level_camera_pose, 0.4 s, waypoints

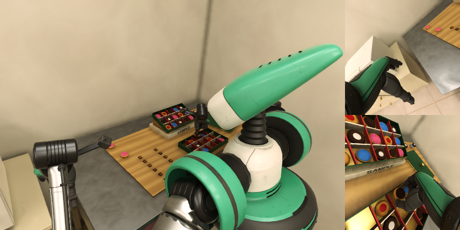R 187 627 1020, -1 100 0, 28 0 96, 22, tips 15 21 124, 14 72 125, 7 45 63, -10 43 56, -22 42 50. L -261 442 394, 0 100 0, 65 0 -76, 96, tips 15 12 123, 21 -106 124, 4 -106 125, -13 -107 122, -28 -104 102. Base. Camera 689, 3 45 89, 100 -6 0
R547657505499600500528500596022t500500500i500500500m500500500r500500500l500500500 L435611349500600500565500424096t500500500i500500500m500500500r500500500l500500500 B500500500

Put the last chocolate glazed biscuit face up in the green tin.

R546658504499600500528500596007t500507499i501493499r499499501l501499501
